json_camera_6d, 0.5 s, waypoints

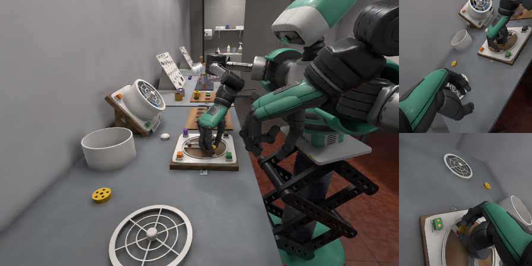R 46 43 671, 2 90 43, -74 30 -60, 12, tips 15 34 124, 23 61 124, 6 61 124, -10 40 60, -21 39 54. L 127 31 364, 2 90 44, 87 20 -44, 24, tips 15 -27 124, 24 -67 125, 6 -66 125, -10 -41 66, -21 -39 60. Camera 1237, -1 -90 -43
{"right": {"position": [0.046, 0.043, 0.671], "rotation": [0.672, 0.301, -0.677, -0.740, 0.304, -0.600], "gripper": 0.012, "thumb": [0.015, 0.034, 0.124], "index": [0.023, 0.061, 0.124], "middle": [0.006, 0.061, 0.124], "ring": [-0.010, 0.040, 0.060], "little": [-0.021, 0.039, 0.054]}, "left": {"position": [0.127, 0.031, 0.364], "rotation": [0.487, -0.392, 0.780, 0.873, 0.201, -0.444], "gripper": 0.024, "thumb": [0.015, -0.027, 0.124], "index": [0.024, -0.067, 0.125], "middle": [0.006, -0.066, 0.125], "ring": [-0.010, -0.041, 0.066], "little": [-0.021, -0.039, 0.060]}}

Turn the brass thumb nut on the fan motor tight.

{"right": {"position": [0.044, 0.042, 0.669], "rotation": [-0.237, 0.422, -0.875, -0.971, -0.086, 0.222], "gripper": 0.015, "thumb": [0.014, 0.032, 0.124], "index": [0.023, 0.062, 0.124], "middle": [0.006, 0.063, 0.124], "ring": [-0.010, 0.040, 0.061], "little": [-0.020, 0.039, 0.055]}, "left": {"position": [0.127, 0.032, 0.364], "rotation": [0.477, -0.397, 0.784, 0.879, 0.198, -0.435], "gripper": 0.025, "thumb": [0.015, -0.027, 0.124], "index": [0.024, -0.067, 0.125], "middle": [0.006, -0.067, 0.125], "ring": [-0.010, -0.041, 0.066], "little": [-0.021, -0.039, 0.060]}}
